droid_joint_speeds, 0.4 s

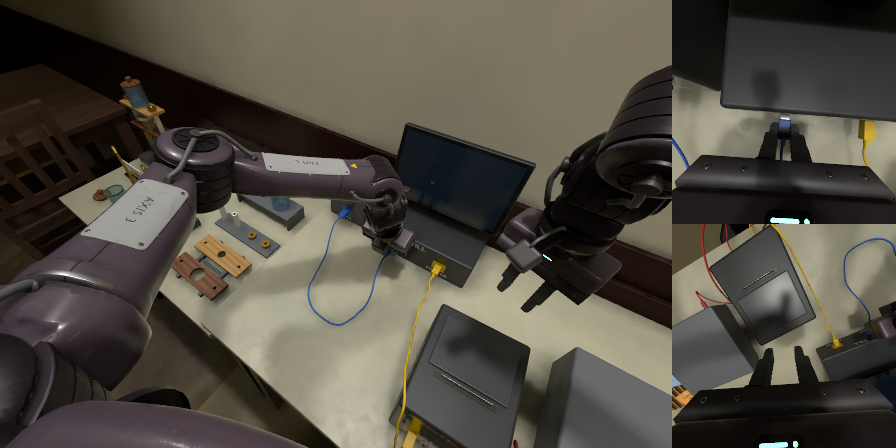R joints 128 32 -116 111 -74 28 19, 442 -122 262, 0 0 -100, 54 84 0, 29. L joints 84 24 -105 76 -55 -14 127, 618 94 51, 35 -8 -94, -22 -98 0, 16. Torso joints 741. Base. Camera 130 32 652, 63 27 -73, 39 -92 0

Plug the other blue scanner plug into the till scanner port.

[-0.01, -0.01, -0.01, -0.02, 0.00, 0.00, -0.01, 0.74, -0.01, -0.06, 0.01, -0.12, -0.01, 0.06, -0.05, 1.00, 0.000, 0.000, 0.000, 0.000]
